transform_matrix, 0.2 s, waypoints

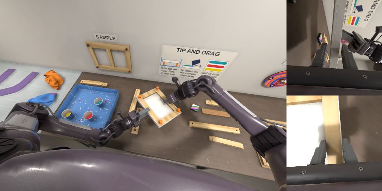R 550 -64 136, 20 39 -90, 71 -69 -14, 31. L 438 51 147, 71 -69 -14, 10 -9 99, 29. Base. Camera 127 14 765, 56 11 -82, 19 -98 0
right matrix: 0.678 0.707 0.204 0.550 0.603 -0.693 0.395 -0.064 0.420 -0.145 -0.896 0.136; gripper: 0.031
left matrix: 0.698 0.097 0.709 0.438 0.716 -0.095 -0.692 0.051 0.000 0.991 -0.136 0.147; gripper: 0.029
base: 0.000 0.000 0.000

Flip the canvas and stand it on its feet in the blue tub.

right matrix: 0.681 0.703 0.203 0.550 0.602 -0.696 0.393 -0.064 0.417 -0.146 -0.897 0.137; gripper: 0.000
left matrix: 0.698 0.101 0.709 0.437 0.716 -0.094 -0.692 0.051 -0.003 0.990 -0.138 0.147; gripper: 0.000
base: 0.000 0.000 0.001
